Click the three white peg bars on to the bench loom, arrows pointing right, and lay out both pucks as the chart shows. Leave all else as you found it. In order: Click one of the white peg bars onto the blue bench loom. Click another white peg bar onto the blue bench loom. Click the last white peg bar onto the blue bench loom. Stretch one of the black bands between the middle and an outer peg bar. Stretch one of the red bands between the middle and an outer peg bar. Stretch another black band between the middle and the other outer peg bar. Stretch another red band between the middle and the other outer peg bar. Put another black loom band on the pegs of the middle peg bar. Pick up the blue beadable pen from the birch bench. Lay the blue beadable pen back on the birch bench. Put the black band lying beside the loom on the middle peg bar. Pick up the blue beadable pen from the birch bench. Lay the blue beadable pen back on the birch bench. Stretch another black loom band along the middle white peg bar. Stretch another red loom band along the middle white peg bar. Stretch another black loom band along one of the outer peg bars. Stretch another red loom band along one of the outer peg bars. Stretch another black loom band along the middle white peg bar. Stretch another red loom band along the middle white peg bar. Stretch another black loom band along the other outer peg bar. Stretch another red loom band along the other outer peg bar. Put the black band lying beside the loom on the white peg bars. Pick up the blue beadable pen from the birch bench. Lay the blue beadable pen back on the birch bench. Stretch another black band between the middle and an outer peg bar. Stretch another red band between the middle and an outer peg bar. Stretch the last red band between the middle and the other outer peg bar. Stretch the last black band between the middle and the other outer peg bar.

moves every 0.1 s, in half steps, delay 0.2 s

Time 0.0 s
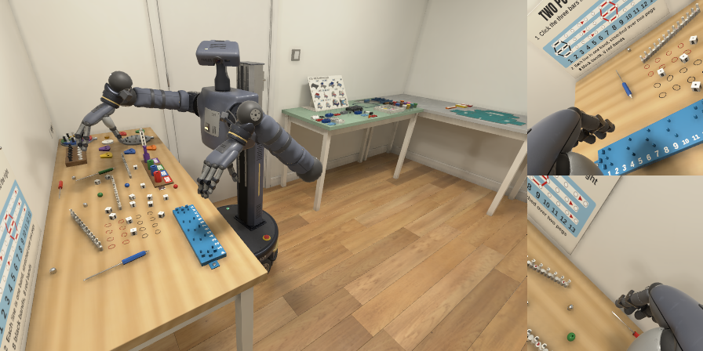C528 R363584462500600500427500432096t515488623i521606624m504606625r487607622l472604602e346560548 L471595414500600500573500568096t515512623i521394624m504394625r487393622l472396602e544600453

hold
R500496500 L500496500
R500488500e500488500 L500488500e500488500
R500474500e500474500 L500474500e500474500
R500462502e500462500 L500462502e500464500
R500454502e500456500 L500454502e500456498
R500448500e502452500 L500446500e499450496
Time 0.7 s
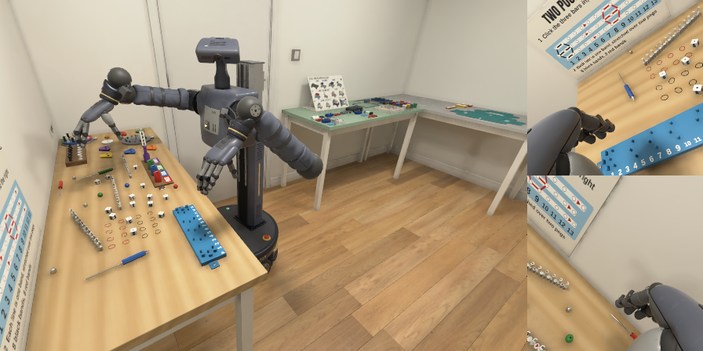C528 R363579462500600500427500432096t515488623i521606624m504606625r487607622l472604602e346555548 L471590414500600500573500568096t515512623i521394624m504394625r487393622l472396602e544595453

R500450500e502454500 L500450500e500452498
R500456500e500458500 L500458500e500456500
R500460500e500460500 L500460500e500458502
R500458500e500458500 L500458500e500458500
R500460502e500460500 L500460502e500460500
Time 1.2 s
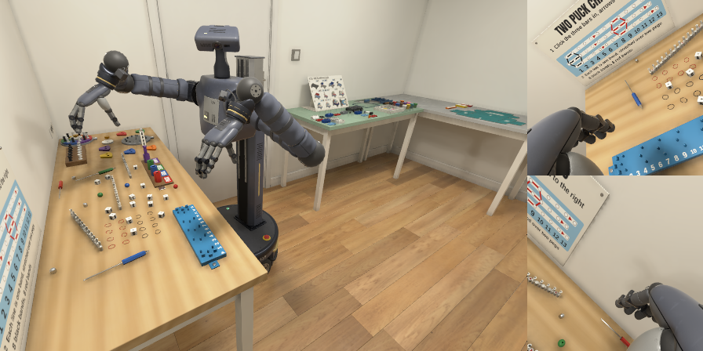C528 R363567462500600500427500432096t515488623i521606624m504606625r487607622l472604602e346543548 L471577414500600500573500568096t515512623i521394624m504394625r487393622l472396602e544582453

R500462502e500462500 L500462502e500464500
R500462500e500462500 L500462500e500462500
R500462500e500462500 L498462500e500462500
R500462500e500462500 L500462500e500462500
R500464500e500462500 L500462500e500464500
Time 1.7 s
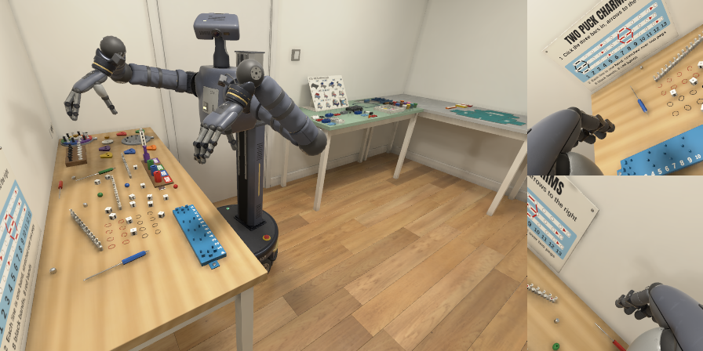C528 R363556462500600500427500432096t515488623i521606624m504606625r487607622l472604602e346533548 L471567414500600500573500568096t515512623i521394624m504394625r487393622l472396602e544572453

R500462500e500462500 L500462500e500462500
R500462500e500462500 L500462500e500462500
R500462500e500462500 L500462502e500462500
R500466502e498464500 L500466502e500466502
R500474502e496468501 L500474500e501472506
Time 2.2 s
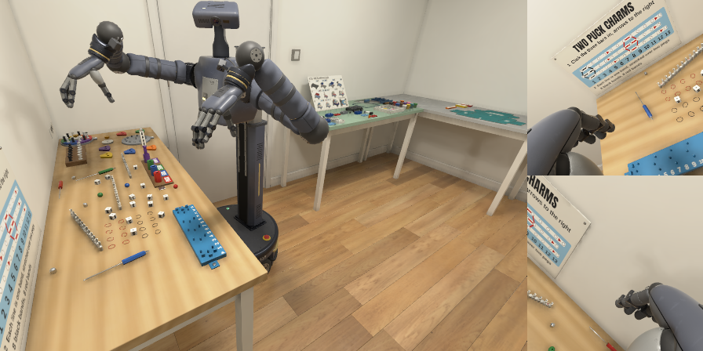C528 R363546462500600500427500432096t515488623i521606624m504606625r487607622l472604602e346523548 L471557414500600500573500568096t515512623i521394624m504394625r487393622l472396602e544562453

R498486500 L500486500
hold
hold
R500498500
hold
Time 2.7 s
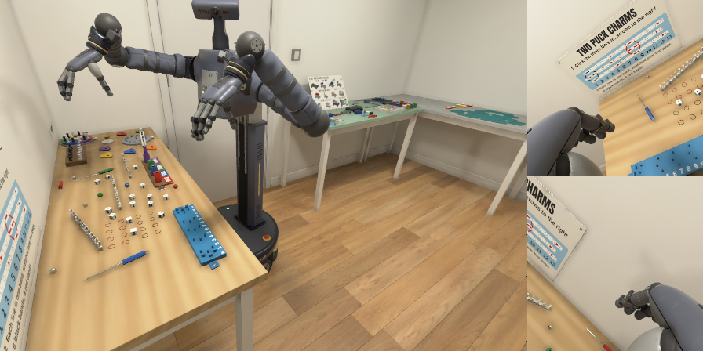C528 R363543462500600500427500432096t515488623i521606624m504606625r487607622l472604602e346519548 L471553414500600500573500568096t515512623i521394624m504394625r487393622l472396602e544558453

hold
hold
R504502499497500496500
R512504498496500489500e495502507
R520508496492500481500e494500509
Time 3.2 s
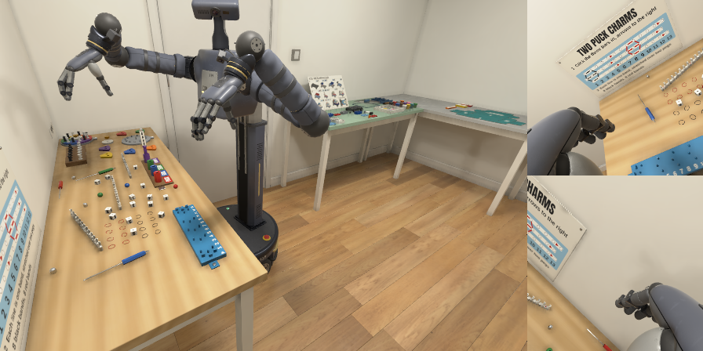C528 R363543462501600499427500432096t515488623i521606624m504606625r487607622l472604602e346519548 L471553414500600500573500568096t515512623i521394624m504394625r487393622l472396602e544558453

R528510497491502475500e492504512
R538514497490504467500e489510516
R546512496487504460500e487510519
R554508496485506452500e486512521
R561502501485510442500e484516523
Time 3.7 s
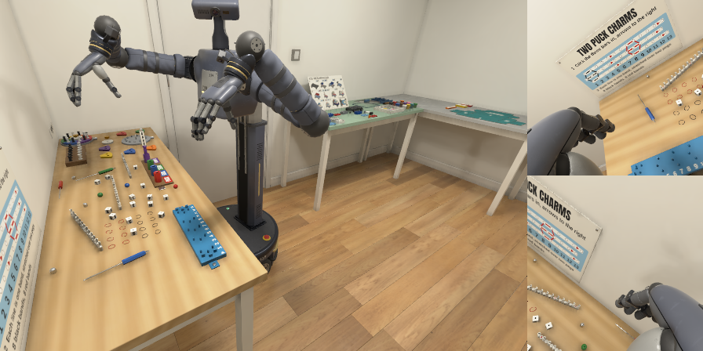C528 R373546461526596491427513433096t515488623i521606624m504606625r487607622l472604602e344520552 L471553414500600500573500568096t515512623i521394624m504394625r487393622l472396602e544558453

R568494506487514431500e483516528
R571484509490516425500e483514530
R571470511493520416500e482518534
R568456514497524407500e479518542
R560440515502528398500e481516542
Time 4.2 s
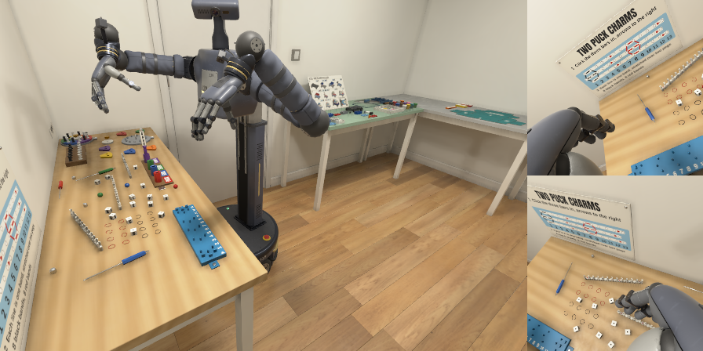C528 R393542461575561475439551440096t515488623i521606624m504606625r487607622l472604602e339524559 L471553414500600500573500568096t515512623i521394624m504394625r487393622l472396602e544558453

R546426518508532391500e480518548
R526414518515534383500e482520548
R501406518520534378500e483522552
R477406516524534374500e485520554
R450412513529534371500e486522557
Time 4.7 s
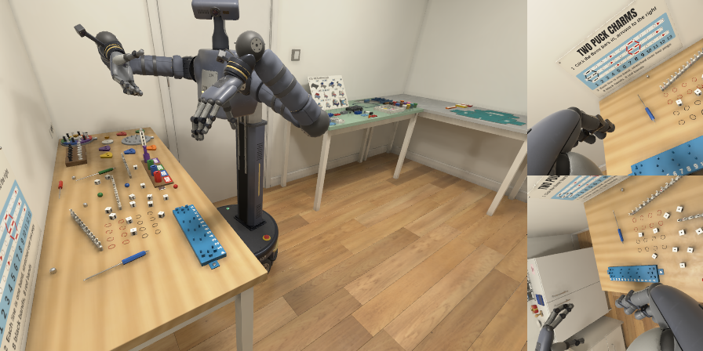C528 R403519465583477450500591458096t515488623i521606624m504606625r487607622l472604602e334529571 L471553414500600500573500568096t515512623i521394624m504394625r487393622l472396602e544558453

R427424511531534370500e490520555 Le502500502
R407440513533532370500e490520555
R393462516533530368500
R383484517531530368500
R380508524529532371500
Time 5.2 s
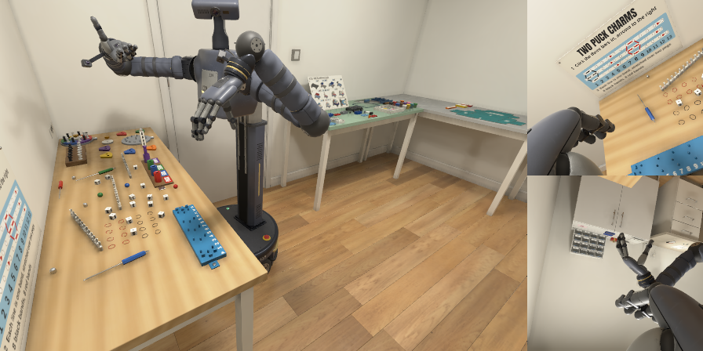C528 R380499467503441419582548468096t515488623i521606624m504606625r487607622l472604602e331533586 L471553414500600500573500568096t515512623i521394624m504394625r487393622l472396602e544558453

R381532530528532373500
R389552537524532378500
R398568545523534382500e503508552
R412580553520536389500e505500550
R428588560517540395500e505500550
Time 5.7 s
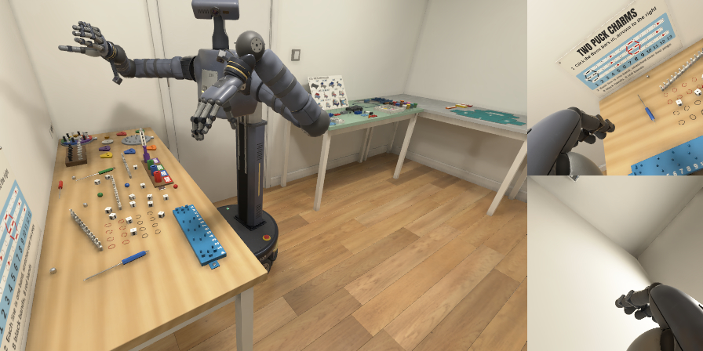C528 R350509474442494419578466447096t515488623i521606624m504606625r487607622l472604602e331536597 L471553414500600500573500568096t515512623i521394624m504394625r487393622l472396602e544558453

R443594565517542403500e506504544
R456592569516542412500e507504539
R469592573516542420500e508504535
R479584575513544428500e508500533
R487578574515542438500e508496531
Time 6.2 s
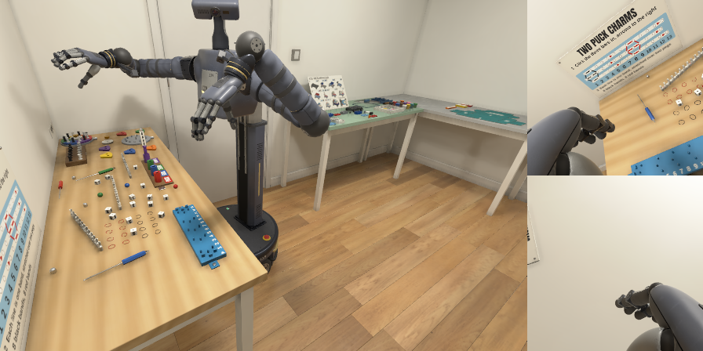C528 R333538494446567449496438422096t515488623i521606624m504606625r487607622l472604602e333537612 L471553414500600500573500568096t515512623i521394624m504394625r487393622l472396602e544558453

R495568570515540446500
R502558567514536455500
R505550560511532461500
R505540552511528470500
R506532544510524476500
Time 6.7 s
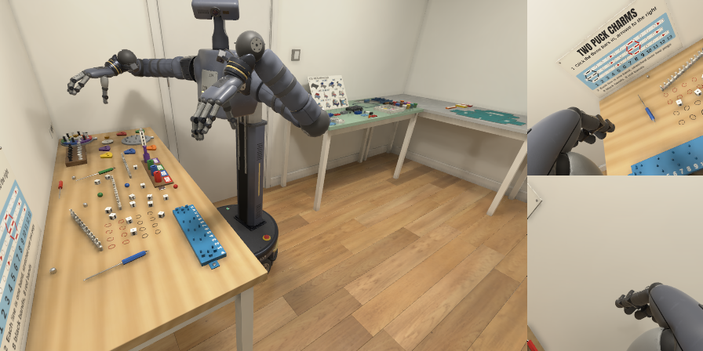C528 R332557513471592474444462427096t515488623i521606624m504606625r487607622l472604602e335537620 L471553414500600500573500568096t515512623i521394624m504394625r487393622l472396602e544558453

R506524533509518482500
R504516522506512489500
R502508512
hold
hold
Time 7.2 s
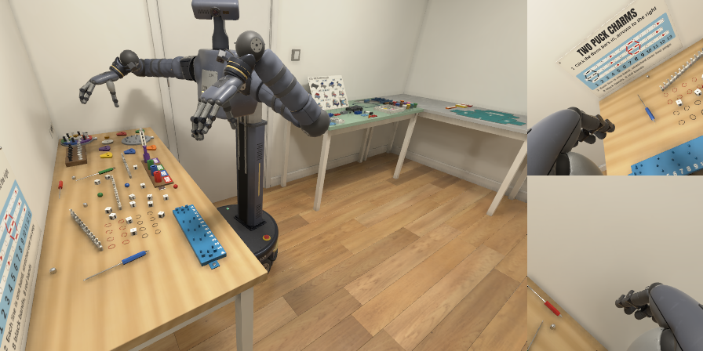C528 R334563521482597483429475434096t515488623i521606624m504606625r487607622l472604602e336537622 L471553414500600500573500568096t515512623i521394624m504394625r487393622l472396602e544558453

hold
Rm500497500
Ri498500500m500480498r500487501l500497502
Ri496500500m500453483r500460494l502476507
Ri495500500m502445459r502439468l506444494
Rm503461454r503450451l507440465
Ri498500500m502485468r502477453l504463454
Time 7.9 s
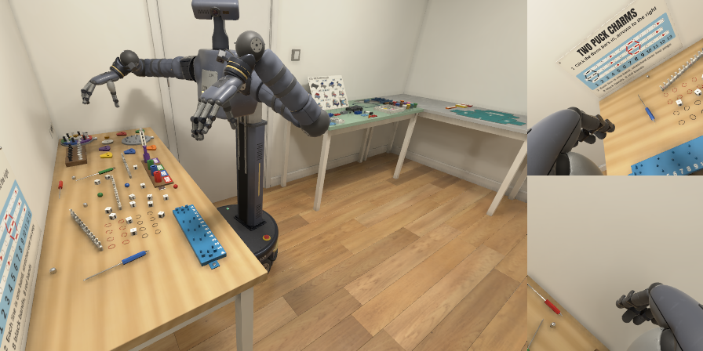C528 R334563521481597483429475434084t515488623i518605624m504570616r487577620l473588608e336537622 L471553414500600500573500568096t515512623i521394624m504394625r487393622l472396602e544558453

Rr501496475l501492467
Rm500500496r500500491l500501486
hold
B500500503
Rl501500498 B500500512
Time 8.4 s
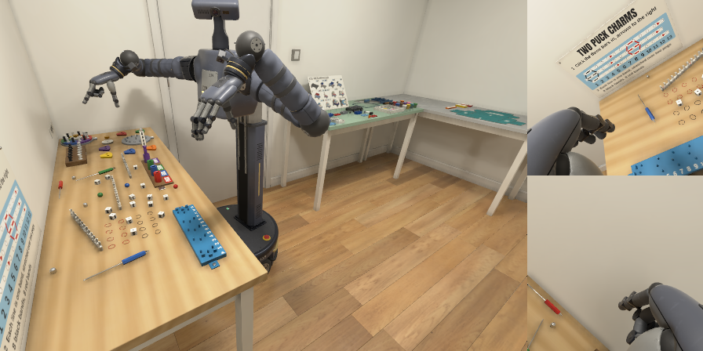C528 R334563521481597483429475434072t515488623i515605624m506544575r490540567l478539563e336537622 L471553414500600500573500568096t515512623i521394624m504394625r487393622l472396602e544558453

B500500523
R502500498 L502500500 B500500535
B500500545
R502500498 L504500499 B500500554
B500500561
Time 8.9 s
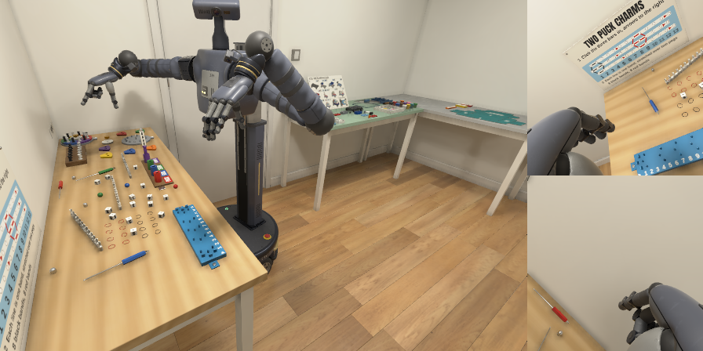C528 R338563511483597482434475429072t515488623i515606624m506544574r490540566l479539559e331537609 L483553415500600500568500573096t515512623i521394624m504394625r487393622l472396602e554558461

B500500568
B500500573
R502500500 B500500577
B500500580
B500500582
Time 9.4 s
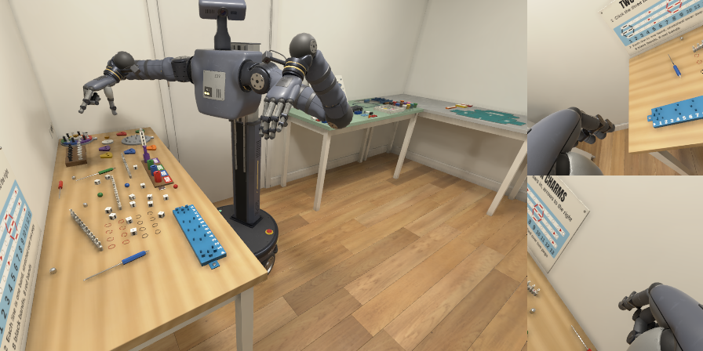C528 R354563482488597478454475415072t515488623i515606624m506544574r490540566l479539559e324537574 L519553424500600500548500588096t515512623i521394624m504394625r487393622l472396602e577558487

R500498500 L500500502 B500500582
B500500579
B500500576
B500500571
B500500564
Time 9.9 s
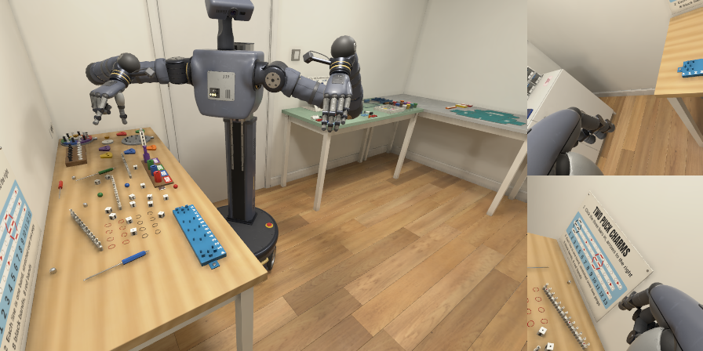C528 R384563453495597476481475405072t515488623i515606624m506544574r490540566l479539559e327537532 L558553446500600500520500598096t515512623i521394624m504394625r487393622l472396602e595558524

B500500556
B500500548
L498498498 B500500539
R496500501 B500500528
B500500517
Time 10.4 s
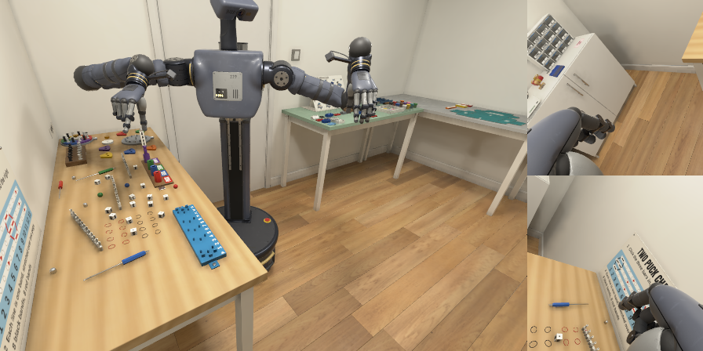C528 R409563438500597475501475403072t515488623i515606624m506544574r490540566l479539559e337537506 L581553468500600500499500600096t515512623i521394624m504394625r487393622l472396602e600558550

R496500503 L498500498
hold
hold
hold
L500500500
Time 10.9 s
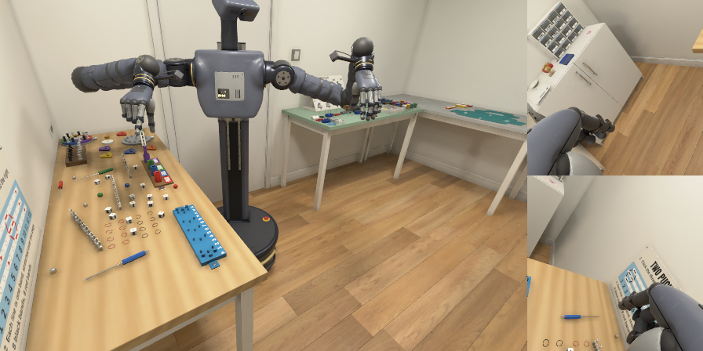C528 R414563436501597475505475403072t515488623i515606624m506544574r490540566l479539559e338537502 L585553473500600500495500600096t515512623i521394624m504394625r487393622l472396602e601558554

R500500500
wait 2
R495502505500496500500t500505501i500496501
R488506510502490502500t500512501i500489501
R475512517502482502500t500512501i500488501
R466516523502476502500t500511499i500487495
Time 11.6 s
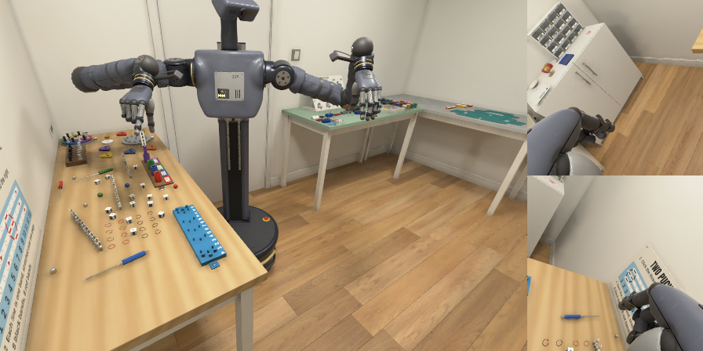C528 R413563437501597475507475403067t515491624i515603625m506544574r490540566l479539559e336537505 L585553473500600500495500600096t515512623i521394624m504394625r487393622l472396602e601558554

R456522528504468501500t500510493i500487487
R451524533507464503500t500513485i500487483
R447524534507462503500t501511484i501489488
R449526534505462503500t501511489i501490495
R449526534505462503500t501511495i501490499
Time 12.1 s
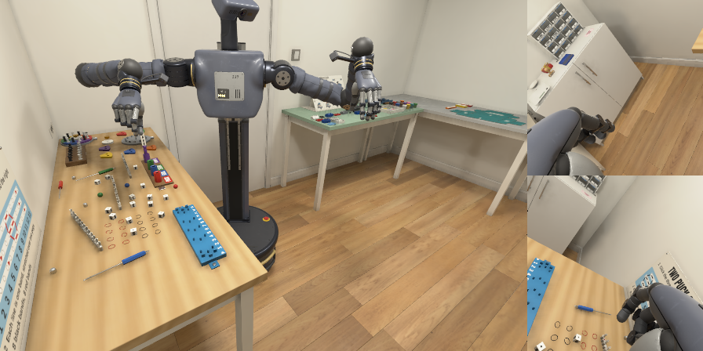C528 R403568444505598480533480408034t516512614i516579610m506544574r490540566l479539559e328534528 L584553473500600500495500600096t515512623i521394624m504394625r487393622l472396602e601558554

R449526534505462503500t501510498i502488500
R447526532505462503500t501510499i501495500
R447526534507462503500i501495500
R449526534507462503500i500497500
R451526533505462503500t499498500i500496499r500500499
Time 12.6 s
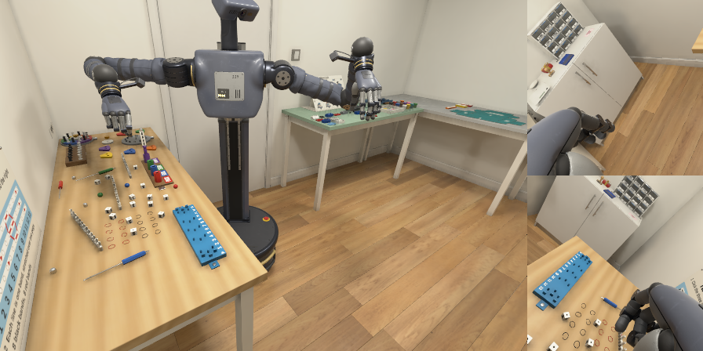C528 R389575453508599487563485424012t517528606i518565608m506544574r490540566l479539559e327530545 L585553473500600500495500600096t515512623i521394624m504394625r487393622l472396602e601558554

R452526535505460503500t500507496i502487494m500500498r500501498l500500498
R452526537505460503500t500502500i500499500m500499500r500501500l500500501
R456526537505460503500i500501500m500500501r500500501l500500501
R461528540504462501500t500499502i499506503
R463530543502462502500
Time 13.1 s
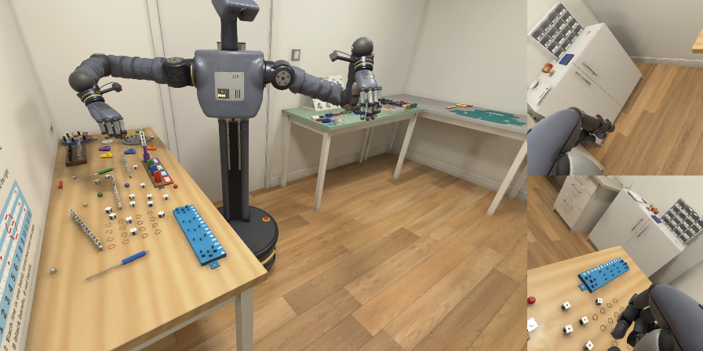C528 R376582463509599494586489449002t517533605i519557606m506543573r490541566l479539559e327529550 L584553473500600500495500600096t515512623i521394624m504394625r487393622l472396602e601558554

R466530545500462502500
R470530546500460502500
R472532548500460500500e499506506
R470532548500462500500
R470532546500462500500
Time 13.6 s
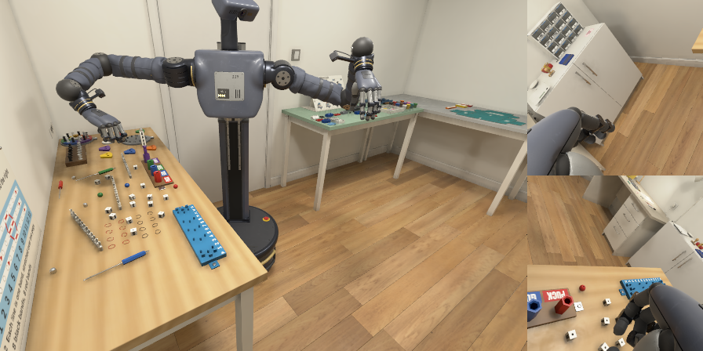C528 R367590475509600498598491482005t517532606i518561608m506544575r490540566l479539560e327529552 L584553473500600500495500600096t515512623i521394624m504394625r487393622l472396602e601558554

R470532548502462502500
R472530548502462502500
R472530548500462500500
R470532548500462500500
R470532548500462502500
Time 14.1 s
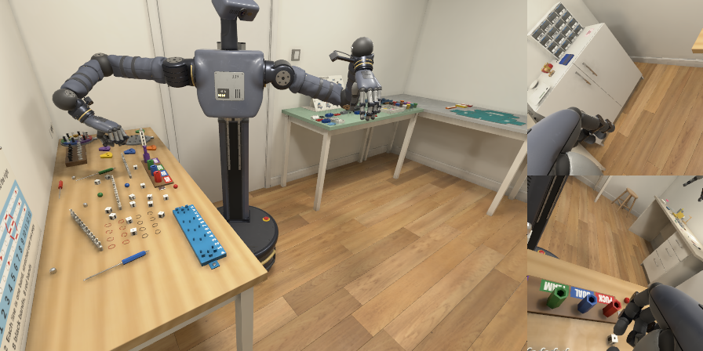C528 R359599487509600502598491517005t517532606i518561608m506544575r490540566l479539560e327529552 L584553473500600500495500600096t515512623i521394624m504394625r487393622l472396602e601558554

R472532548500462502500
R473538550502466500500
R473544552502472500500
R478548549500480500500
R484546544500488500500
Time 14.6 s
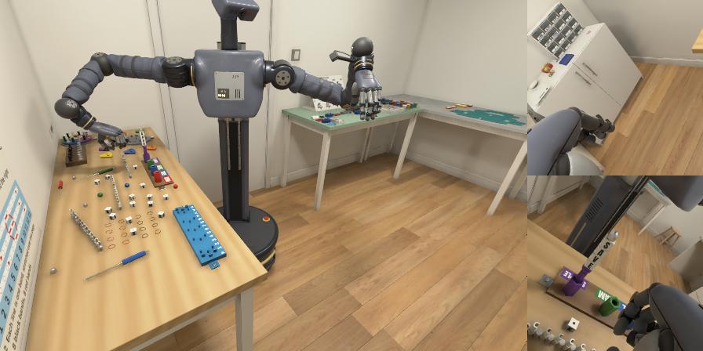C528 R351608501508600505587490548005t517532606i518561608m506544575r490540566l479539560e327528553 L585553473500600500495500600096t515512623i521394624m504394625r487393622l472396602e601558554

R488536535500494502500
R492526524
R498514513
hold
hold
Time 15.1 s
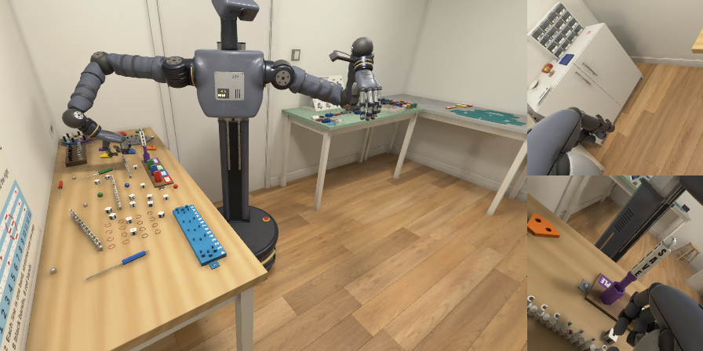C528 R348618510507600505583491555005t517532606i518561608m506544575r490540566l479539560e328527554 L584553473500600500495500600096t515512623i521394624m504394625r487393622l472396602e601558554

hold
R503508504
R505518507
R510528510
R510532510
R506530509
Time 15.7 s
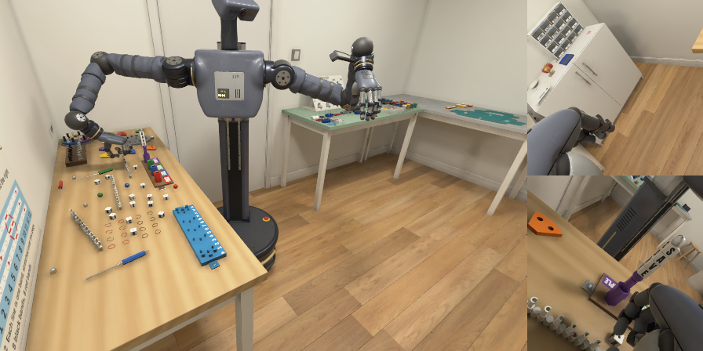C528 R348621511507600505583491555005t517532606i518561608m506544575r490540566l479539560e328528553 L584553473500600500495500600096t515512623i521394624m504394625r487393622l472396602e601558554

R503524504
R502518502
R500512500
R498506500
hold
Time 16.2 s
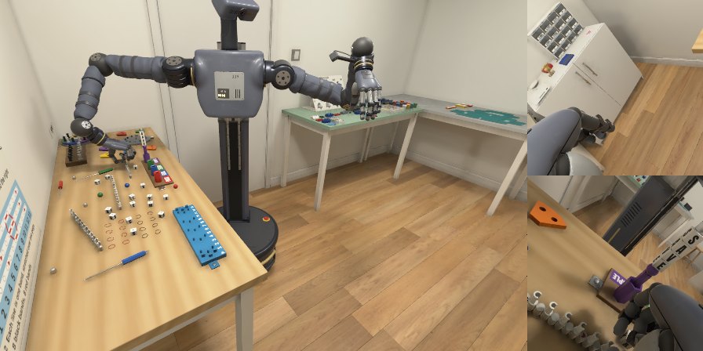C528 R350627512507600505583491555005t517532606i518561608m506544575r490540566l479539560e327529550 L584553473500600500495500600096t515512623i521394624m504394625r487393622l472396602e601558554

hold
Rt500504500i500496500
Rt500505500i500495500
Ri500495500
Ri500495500
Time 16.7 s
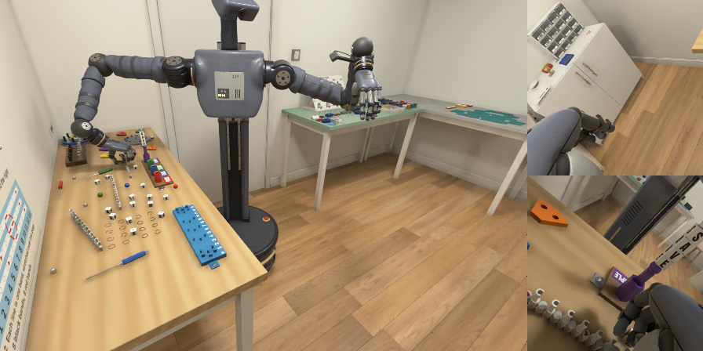C528 R350628512507600505583491555001t517535606i518558608m506544575r490540566l479539560e327529550 L584553473500600500495500600096t515512623i521394624m504394625r487393622l472396602e601558554

Ri501495500
Rt500497500i500499500
Rt501500498i501498498m500500499r500500499l500500499
Rt501502498i501498498m500500497r500500497l501500497
Rt501504498i501496498
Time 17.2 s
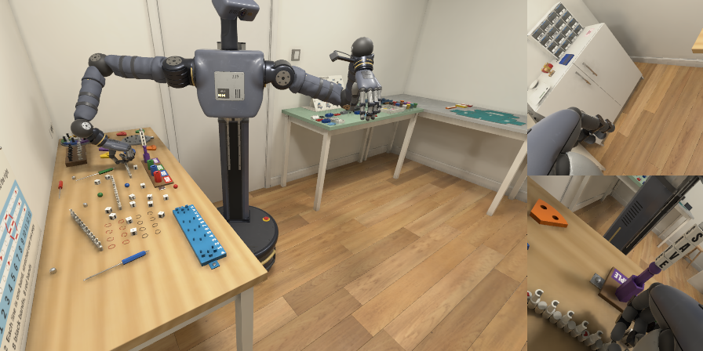C528 R350628513507600505583491555000t517535606i519554608m506544574r490540566l479539560e327529550 L585553473500600500495500600096t515512623i521394624m504394625r487393622l472396602e601558554

Rt500503499m500500497r500500497l501500497
Rm500500497r500500497l500500497
Rm500500497r500500497
Rm500500497r500500497l500500498
Rm500500497r500501497l500501498
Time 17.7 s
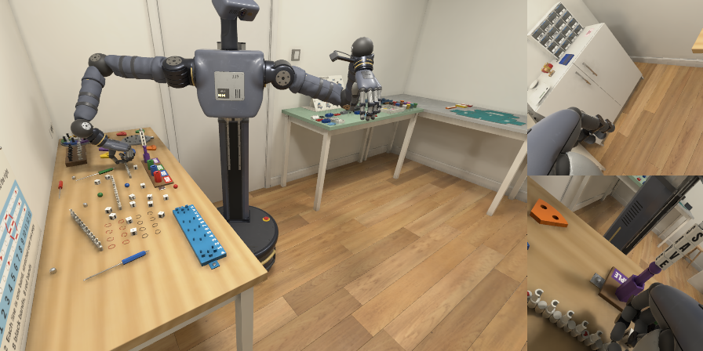C528 R350628513507600505583491555000t518536606i520554608m506544569r490540561l479539555e327529550 L585553473500600500495500600096t515512623i521394624m504394625r487393622l472396602e601558554

R500496500
R500488500m500500497
R500484500m500501498r500501499l500501499
R500482500
hold
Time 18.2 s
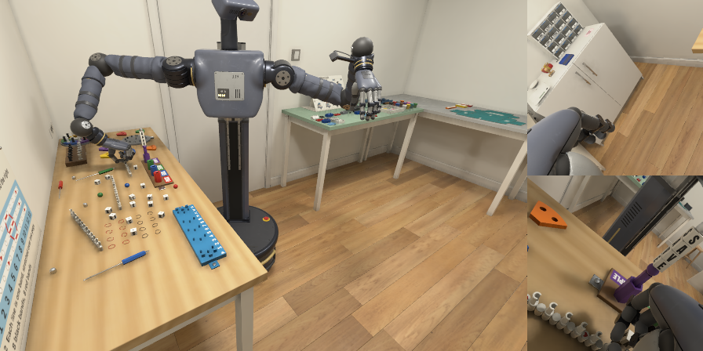C528 R350626513507600505583491555000t518536606i520554608m506544565r490541558l479540553e327528551 L584553473500600500495500600096t515512623i521394624m504394625r487393622l472396602e601558554

hold
hold
R501490496
R503478493e502500510
R507466484500502500500e502500510
